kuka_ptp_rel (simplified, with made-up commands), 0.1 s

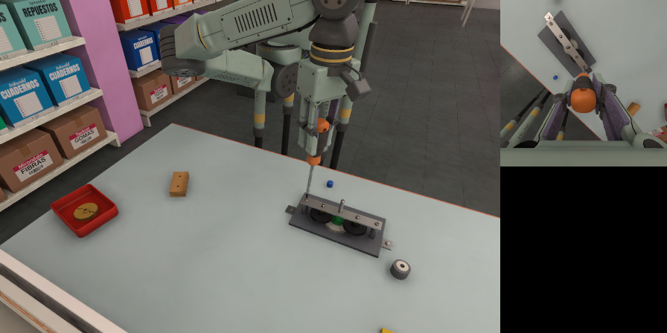R joints 15 112 -63 99 -62 111 35, 552 279 215, 0 0 -100, 87 -50 0, 30. Torso joints 598. Base. Camera 1002 440 520, -64 -45 -63, -57 82 0

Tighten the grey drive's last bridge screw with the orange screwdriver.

PTP_REL {A1 0.16, A2 0.64, A3 -0.19, A4 -0.21, A5 0.51, A6 -0.17, A7 -13.13}
GRIP(0.0)
SET_torso({t1 -1.7})
